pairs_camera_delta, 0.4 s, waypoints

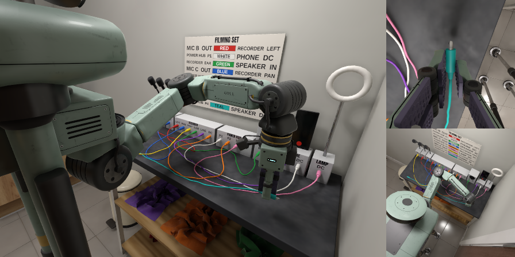R 192 161 488, 4 91 42, -43 39 -81, 11. Base. Camera 1252, 3 -93 -37

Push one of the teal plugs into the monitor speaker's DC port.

position x=+13 y=-56 z=+13 rotation rx=+12.7 ry=-21.9 rz=-7.1 grip=-11
